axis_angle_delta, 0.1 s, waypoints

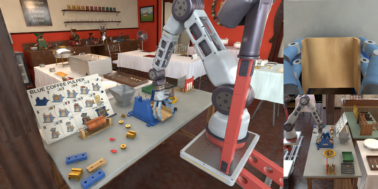R 672 -29 43, -23 0 -97, 0 100 0, 102, tips 18 -59 147, 18 59 148, -18 59 148, -18 -59 148. Base. Camera 107 699 550, 67 -64 -38, -70 -71 -3

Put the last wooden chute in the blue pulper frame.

position: 0.0 0.0 0.0; rotation: 0.04 0.90 -0.44 0.5; gripper: 10.1; thumb: 0.0 -0.1 0.0; index: 0.0 0.1 0.0; middle: 0.0 0.1 0.0; ring: 0.0 -0.1 0.0
base: 0.0 0.0 0.0
